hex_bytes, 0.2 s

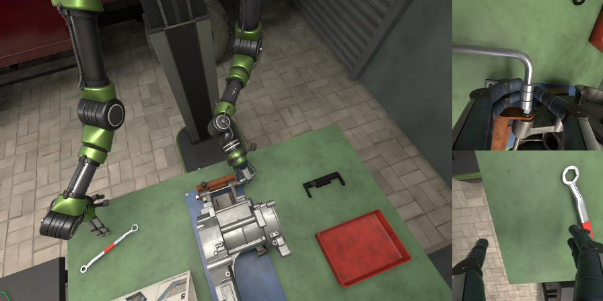R -521 848 151, 0 100 0, 33 0 -94, 126, tips 0 -75 146, 12 74 147, -12 74 147. L 36 816 276, 27 88 -39, 44 -47 -76, 14, tips 0 15 143, 12 -16 145, -12 -15 145. Base. Camera 1682, -4 90 44, 100 5 0

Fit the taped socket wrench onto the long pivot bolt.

8008008008008008000008008008008008008008008008007F881F80F800800800FFF800800800800800800800800800800800800
